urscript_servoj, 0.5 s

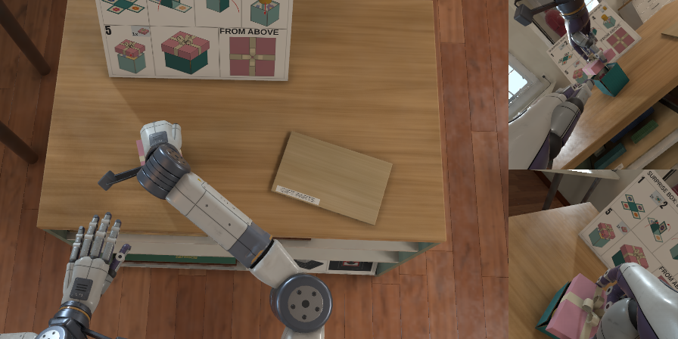R joints 99 4 -83 56 71 -72 38, 705 51 838, -1 -1 -100, 96 27 -1, 55, tips 15 -2 124, 15 93 125, 6 44 66, -10 41 59, -21 40 54. L joints 63 51 -55 143 33 -92 66, 478 145 796, 37 -5 -93, -92 13 -37, 29, tips 56 -104 74, 27 -143 97, 5 -153 101, -17 -145 97, -40 -121 87. Torso joints 414. Base. Camera 330 -146 2023, 28 0 -96, 2 -100 1
servoj([1.7295, 0.0713, -1.4499, 0.9795, 1.2442, -1.2600, 0.6681]) # right
rq_move(109) # right
set_thumb([0.015, -0.002, 0.124]) # right
set_index([0.015, 0.093, 0.125]) # right
set_middle([0.006, 0.044, 0.066]) # right
set_ring([-0.010, 0.041, 0.059]) # right
set_little([-0.021, 0.040, 0.054]) # right
servoj([1.0967, 0.8986, -0.9549, 2.5011, 0.5826, -1.5974, 1.1512]) # left
rq_move(177) # left
set_thumb([0.056, -0.104, 0.074]) # left
set_index([0.027, -0.143, 0.097]) # left
set_middle([0.005, -0.153, 0.101]) # left
set_ring([-0.017, -0.145, 0.097]) # left
set_little([-0.040, -0.121, 0.087]) # left
set_torso([0.414])
set_base([0.000, 0.000, 0.0000])

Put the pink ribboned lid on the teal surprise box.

servoj([1.7348, 0.0762, -1.4924, 1.0359, 1.2007, -1.2205, 0.7240]) # right
rq_move(147) # right
set_thumb([0.015, 0.005, 0.125]) # right
set_index([0.016, 0.087, 0.126]) # right
servoj([1.0949, 0.8992, -0.9553, 2.5020, 0.5806, -1.5958, 1.1520]) # left
set_thumb([0.056, -0.104, 0.075]) # left
set_middle([0.004, -0.154, 0.101]) # left
set_little([-0.041, -0.124, 0.084]) # left
set_base([0.000, 0.000, 0.0002])
